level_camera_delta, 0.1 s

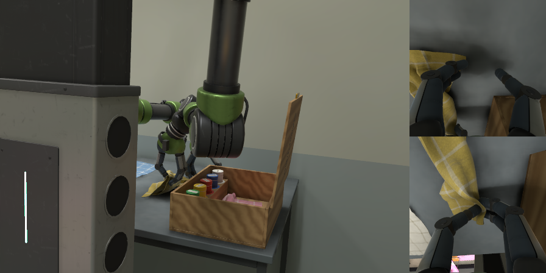R -92 347 1119, 0 100 0, 93 0 -36, 0, tips 0 -2 140, 12 9 145, -12 10 145. L 12 372 1255, 6 100 -3, 93 -7 -36, 56, tips 0 41 146, 12 -26 147, -12 -39 147. Base. Camera 1200, 1 18 98, 100 -5 0

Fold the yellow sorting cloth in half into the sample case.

R500500499500500500500t500513493i500486494m500487494 L480478504501500504513t500504500i500484500m500496500 B500500500
